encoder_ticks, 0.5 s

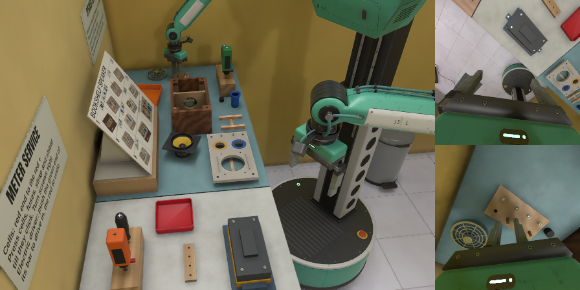R joints 1 68 -45 50 100 -42 -49, 287 -776 45, 0 0 -100, -25 97 0, 28. L joints 54 52 -64 105 68 -91 48, 550 289 334, 0 0 -100, 0 -100 0, 110. Torso joints 929. Base. Camera 1097 652 963, -45 -61 -65, -80 60 -1
2060,2819,1533,2622,3187,1567,1492,28,2657,2637,1316,3244,2823,1007,2595,110,929,0,0,2048

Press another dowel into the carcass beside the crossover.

2068,2803,1535,2598,3184,1564,1479,0,2657,2637,1316,3244,2823,1007,2595,110,929,0,0,2048
